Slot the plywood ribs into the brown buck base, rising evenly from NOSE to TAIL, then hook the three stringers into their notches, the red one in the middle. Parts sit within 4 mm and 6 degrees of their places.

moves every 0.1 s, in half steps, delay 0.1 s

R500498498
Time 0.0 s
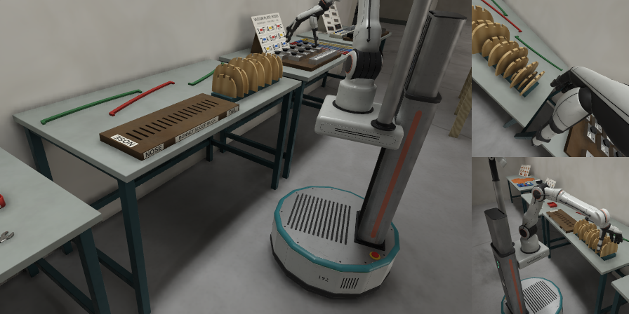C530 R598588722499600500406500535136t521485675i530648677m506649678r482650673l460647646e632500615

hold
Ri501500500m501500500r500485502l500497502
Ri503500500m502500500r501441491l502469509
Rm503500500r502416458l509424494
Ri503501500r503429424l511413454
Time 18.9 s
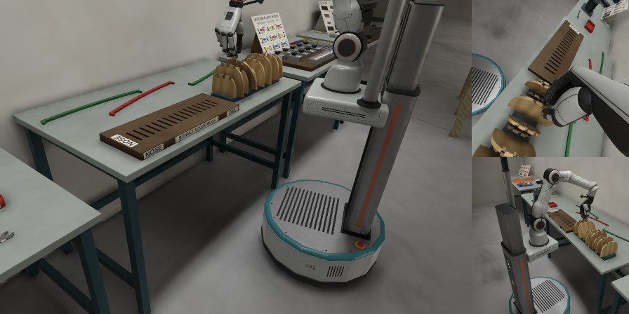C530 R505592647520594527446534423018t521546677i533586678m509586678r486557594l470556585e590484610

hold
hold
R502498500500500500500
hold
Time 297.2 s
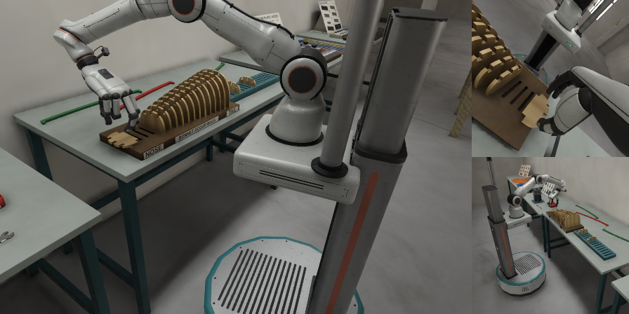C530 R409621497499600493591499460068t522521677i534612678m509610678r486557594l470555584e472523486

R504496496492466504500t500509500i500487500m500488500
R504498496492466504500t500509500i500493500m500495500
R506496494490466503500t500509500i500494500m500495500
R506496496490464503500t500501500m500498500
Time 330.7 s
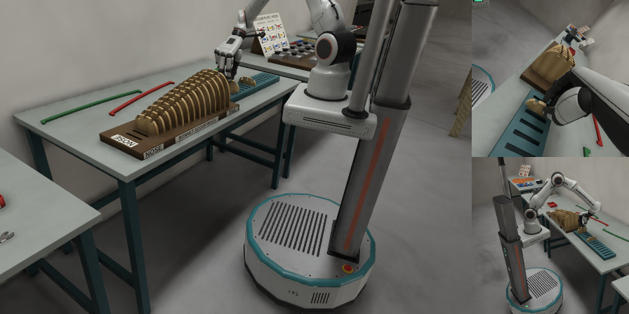C530 R499620638497600494446493416012t521550676i533583678m508583678r486559581l469558573e561495605

R502502498m501501500r500499504l500499503
R502506498r500500503l501498504
R502508500
R502508500r500500503l501498504
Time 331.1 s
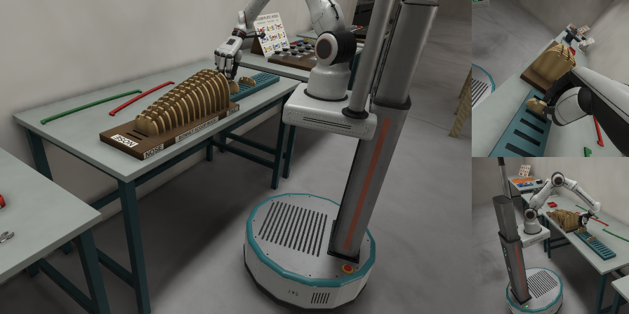C530 R499621638497600494446493416013t521550676i533584678m509584678r486558588l469555580e561495605

R502506498r500500503l501500502
Rr500500503l500501502
Rr500500503
Rt500502500i500497500m500497500
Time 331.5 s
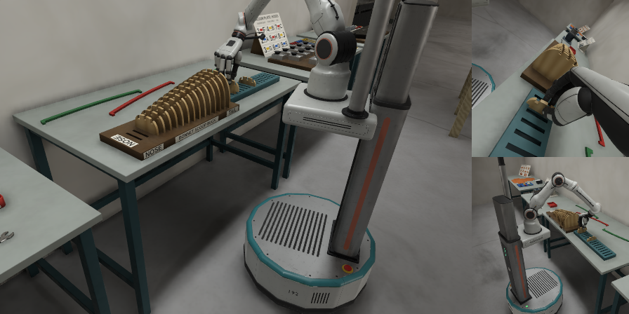C530 R499622638497600494446493416013t521550676i533584678m509584678r486558592l470555584e561496605

Rt500504500i500495500m500495500
Ri500495500m500495500
Rt500504500i500495500m500495500
Rt500499500i500499500m500495500
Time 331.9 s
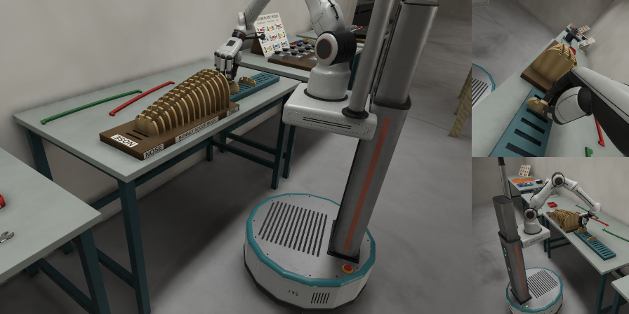C530 R499622638497600494446493416006t521552677i534580678m509579678r486558593l469555584e561496605

Rt500504499i500498499m500498499
Rt501510497i499496498m499497498r500500496l501501497
Rt502516495i499493498m499496497l501501496
Ri498493498m499495497r500500496
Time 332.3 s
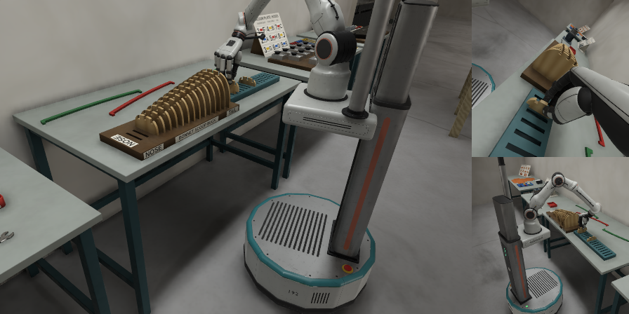C530 R499622638497600494446493416004t521553676i534578678m509578678r486558591l470556583e561496605

Rt501514495i498492497m500493496r500500496l501501496
Rm500493497r500500496
R500498500r500501496l501501497
Rr500501496l500501497
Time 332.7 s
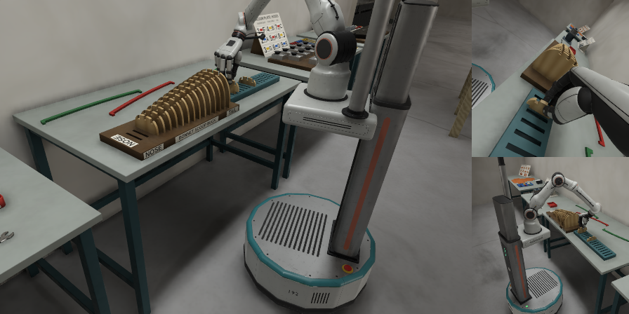C530 R499622638497600494446493416003t521554676i533578678m509578678r486558586l470557578e561496605

hold
Rt502514496r499501496l500501497
hold
R502492498r499501497l500501497
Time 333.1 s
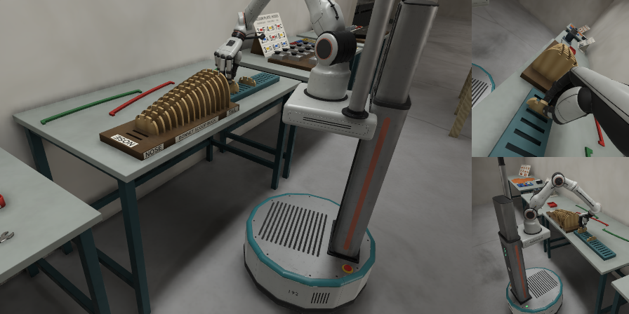C530 R499622638497600494446493416003t521554676i533578678m509577678r486559582l470559574e560496606

R502484498
R502476498r500502498
R502466498
R500452498
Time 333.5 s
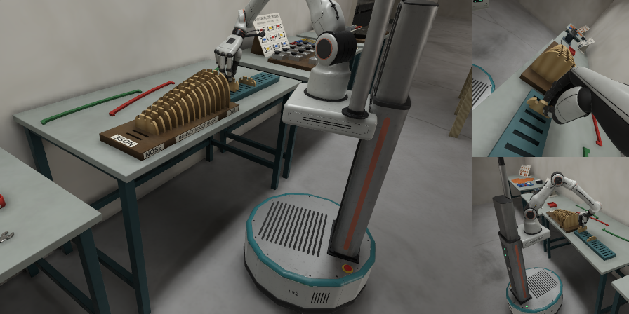C530 R499618638497600494446493416003t521554676i533578678m509577678r486560580l469559572e561495604

R498442494
R489434481
R480430463
R469426448502500498500
